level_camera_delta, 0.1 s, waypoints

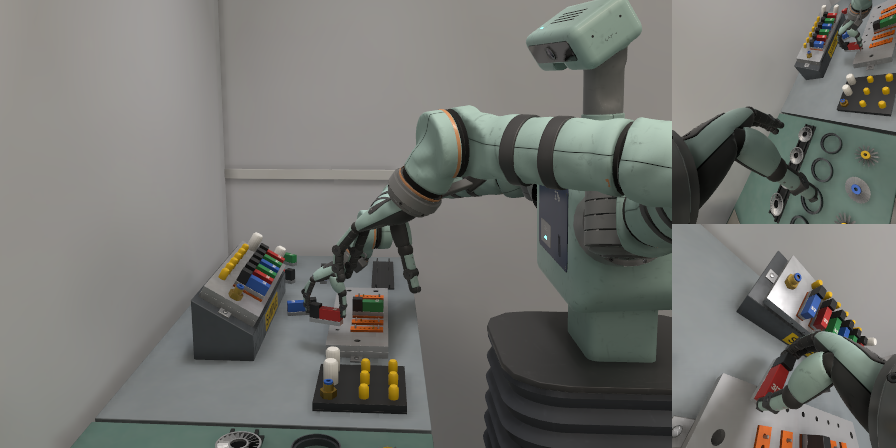R -23 470 1263, -1 100 0, -92 -1 39, 61, tips 13 2 105, 17 76 105, 4 76 105. L 53 251 786, 0 100 0, 84 0 -55, 81, tips 13 10 103, 18 -89 104, 3 -90 105. Base. Camera 549, 0 22 97, 100 0 0

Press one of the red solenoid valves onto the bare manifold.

R586503556500464499486t503546490i499471496m500485498 L500500500500500500500 B500500500
